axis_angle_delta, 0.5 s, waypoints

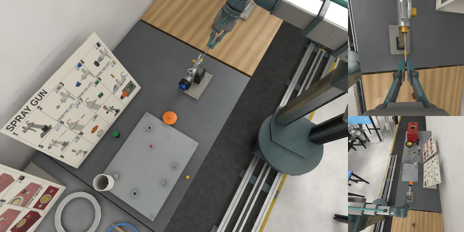R 130 -672 171, 33 -17 -93, -3 -98 17, 4. Base. Camera 653 -533 856, -27 -16 -95, -51 86 0

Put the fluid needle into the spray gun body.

position: 4.9 -0.1 0.0; rotation: -0.01 -1.00 0.04 0.1; gripper: 0.0
base: 0.0 0.0 0.0
